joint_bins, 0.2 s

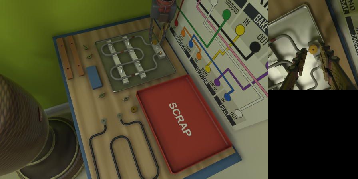R joints -14 46 20 56 0 58 122, 771 185 76, 0 0 -100, 95 -31 0, 32. Torso joints 261. Camera 473 -305 651, 19 41 -89, 95 -30 7

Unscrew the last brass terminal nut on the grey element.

128 130 129 127 128 126 128 24 128
